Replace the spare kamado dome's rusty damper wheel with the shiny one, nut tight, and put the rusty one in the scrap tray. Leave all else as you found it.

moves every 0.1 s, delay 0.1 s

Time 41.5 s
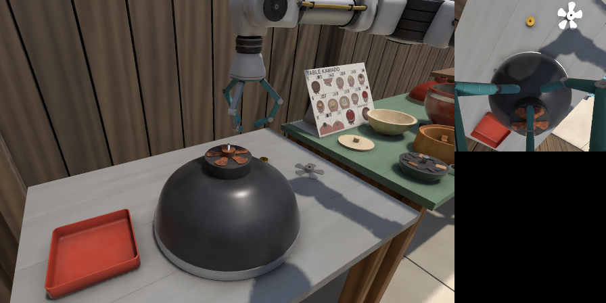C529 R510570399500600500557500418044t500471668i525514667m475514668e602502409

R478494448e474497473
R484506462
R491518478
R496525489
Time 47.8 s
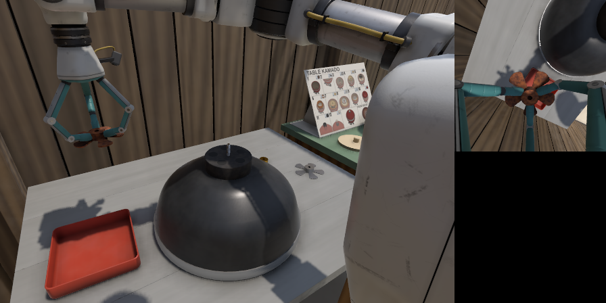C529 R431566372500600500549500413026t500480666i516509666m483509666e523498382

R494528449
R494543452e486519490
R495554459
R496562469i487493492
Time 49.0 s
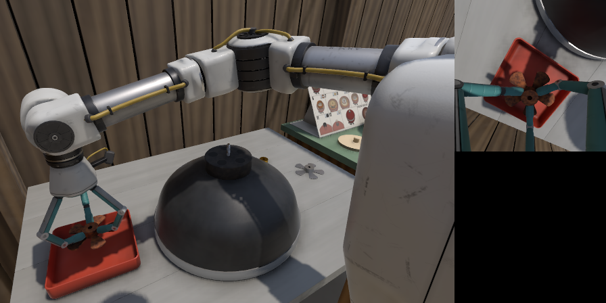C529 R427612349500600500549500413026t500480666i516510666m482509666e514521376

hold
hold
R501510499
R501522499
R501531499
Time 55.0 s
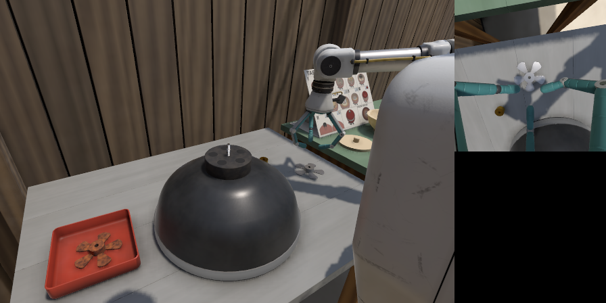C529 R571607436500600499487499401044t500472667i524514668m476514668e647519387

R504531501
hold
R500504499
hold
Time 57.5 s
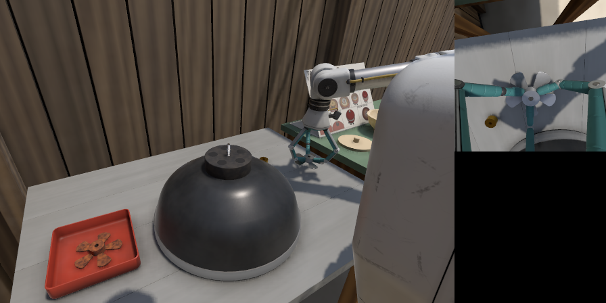C529 R567612433500600500489500401026t500482666i518510667m482510667e646521388

R463444468500489499500t500509495i487493493m513493493
R461446466500488500500
R459448465500486500500t500509496
R458450464499486500500
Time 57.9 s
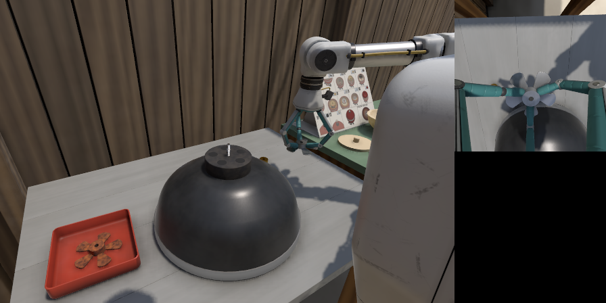C529 R556595423500600501501501400026t500483665i517510667m482510667e642516391

R457452463499485500500e471480516
R456453463499485500500e469478516
R456454462500485500500e467475515
R455456461500485500500
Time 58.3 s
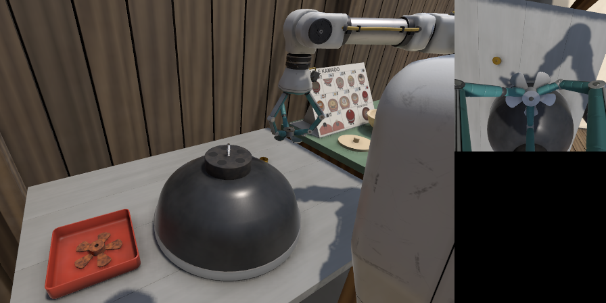C529 R542580412500600500518500402026t500483665i517510667m482510667e633510396

R455457460500485500500
R453459459499485500500
R453461459499485500500
R451463458499485500500
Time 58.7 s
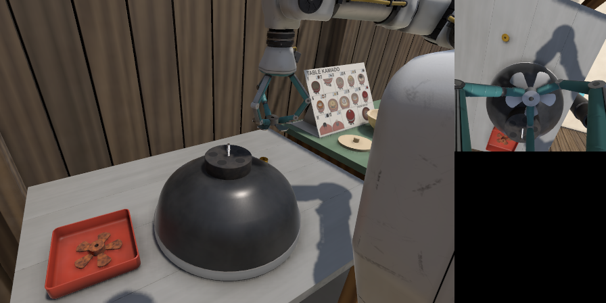C529 R527566400500600500534500406026t500483665i517510667m482510667e619502401

R451466457500486500500e449474506
R451471457500486500500e446476504
R453479459500487500500e448478501
R461491465500487500500
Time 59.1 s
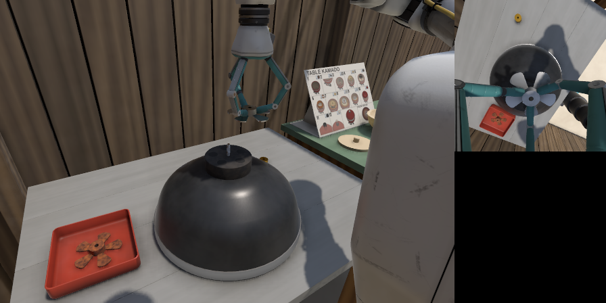C529 R511556387501600500549500413026t500483665i517510667m482510667e602494404

R471504475500488501500
R483510484500491501500t500508496i486494493m514492492
hold
hold
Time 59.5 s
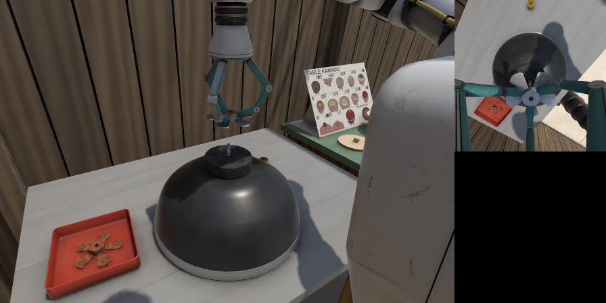C529 R501557380500600500559500419026t500483665i517510667m482510667e589491405

hold
hold
hold
R499510498
R499521498
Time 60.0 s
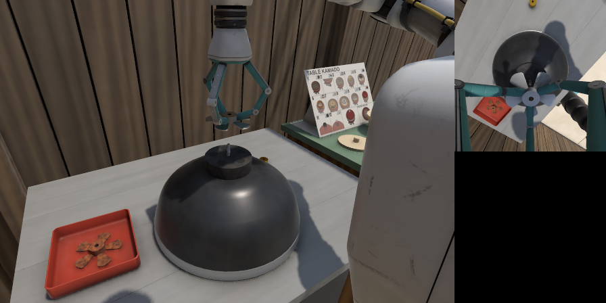C529 R501558379500600500560501420026t500483665i517510667m482510667e588492405

R499530499500501500500
R499531499
R500528499500501500500
R500522498e501511502
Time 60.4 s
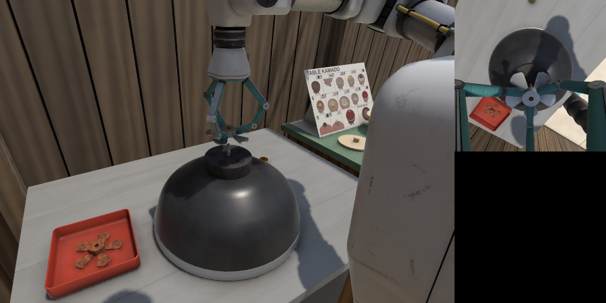C529 R501567379500600500559500419026t500483665i517510667m482510667e588496406

R499517498t500507497m515493492
R499512498
R500508498
hold
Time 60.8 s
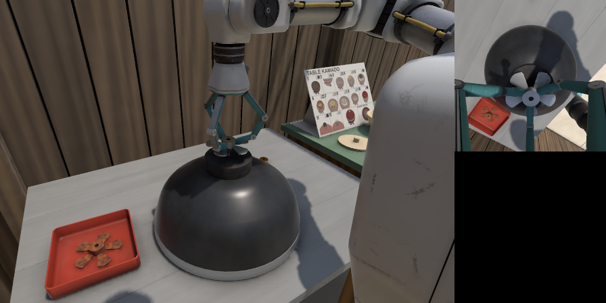C529 R501574379500600500559500419026t500483666i517510667m482510667e588500407

R500500499
hold
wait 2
R500506499
R500513498
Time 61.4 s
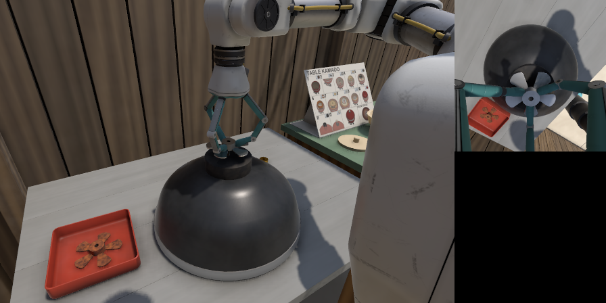C529 R501574379500600500559500419026t500483666i517510667m482510667e588500407

R500516498
R500514498t500506498i490495495m512495494
Rt500502499i496498498m504498498
Rt500499500i500501500m499500500
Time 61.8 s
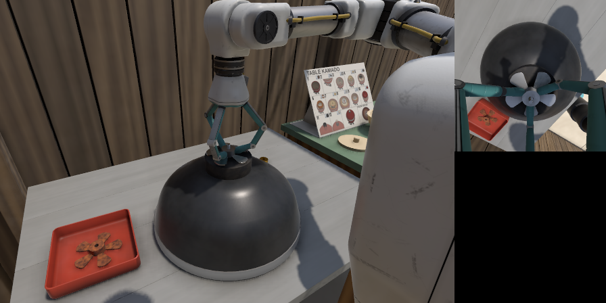C529 R501579379500600500559500419026t500482666i517510667m482510667e588503408

Rt500499499i501501500
Rt500498499i502501500m498501500
Rt500498500i502501500m498501500
Rt500497500i502501500m497502500
Rt500498500
R499499499m498502501
hold
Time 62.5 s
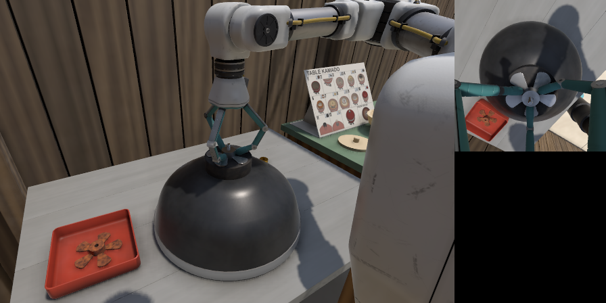C529 R501580379500600500559500419035t500478666i521512667m479513667e588503408

hold
hold
Rm498500501
hold
hold
R499500498
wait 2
R500490499500501500500t500496501i503502500m495502501
R500479499500502499500t500495501i504502500m495503501
R501467502500503500500e506483497
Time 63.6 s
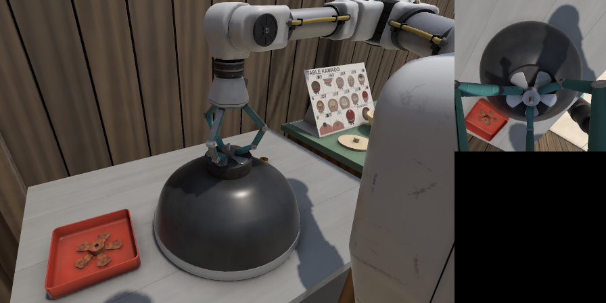C529 R501579379500600500559500419039t500475666i522513667m475513668e588502408

R503462505500504500500t500498501m501500500e508481496
R508465517500506500500t500499501i500500501e517483496
R514472530500506500500
R521486544500507499500
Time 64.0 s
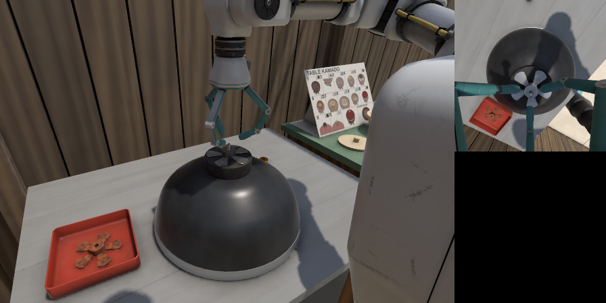C529 R501569381500600500555500417044t500472667i524514667m475514668e589497407

R525501554500507500500
R528514559500507499500
R528523560500507500500
R528529558501508500500e531521498
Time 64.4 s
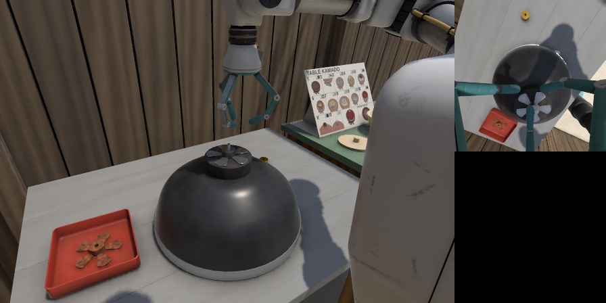C529 R509567397500600499549500413043t500472667i524514668m475514668e600499406

R527533556501508500500e528518497
R526536554501508500500
R525538553501508500500
R524542552501508500500
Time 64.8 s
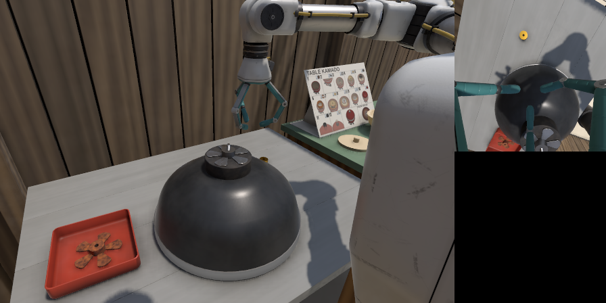C529 R518577416500600499541499409043t500472667i524514668m475514668e609505405

R524544550501507499500
R522546548501507500500
R522547546501507500500
R520551543501507500500e502520500
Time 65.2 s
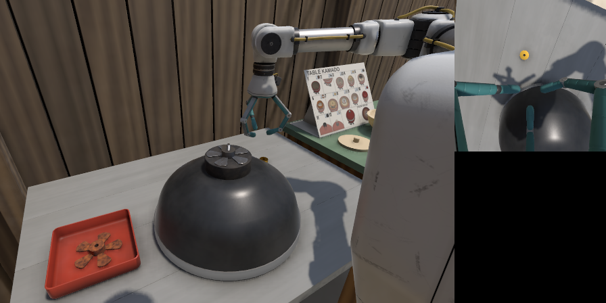C529 R527594435500600499532499405043t500472667i524514668m475514668e613514405

R519553538501507500500e498519501
R514549529501506500500
R509541518502505500500
R505526509
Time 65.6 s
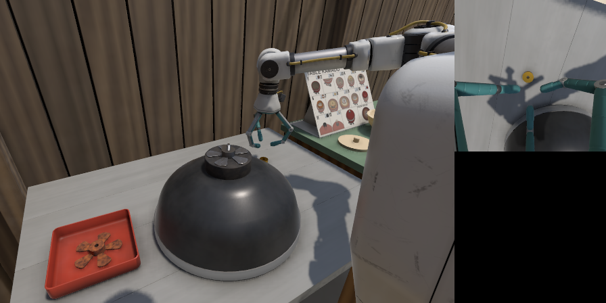C529 R532609446500600499526499403043t500472667i524514668m475514668e613519405

R502513502501502500500
hold
hold
hold
